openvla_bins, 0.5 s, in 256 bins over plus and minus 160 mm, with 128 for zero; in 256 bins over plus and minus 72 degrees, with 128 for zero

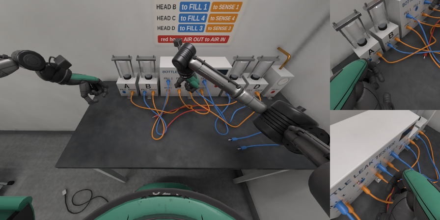R 87 -113 571, -34 39 86, 92 -6 39, 14, tips 17 27 106, 17 67 108, 6 43 74, -10 40 65, -21 39 59. L -269 -41 480, 24 80 56, -34 61 -72, 14, tips 17 -27 106, 17 -67 107, 7 -44 74, -10 -40 66, -21 -39 60. Base. Head 0 47. Camera 1351, 0 -63 -78

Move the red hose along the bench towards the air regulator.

139 134 76 139 91 72 37 128 128 128 128 128 128 128 128 128 128 128 128 128 128 128 128 128 128 128 128 128 37 128 128 128 128 128 128 128 128 128 128 128 128 128 128 128 128 128 128 128 128
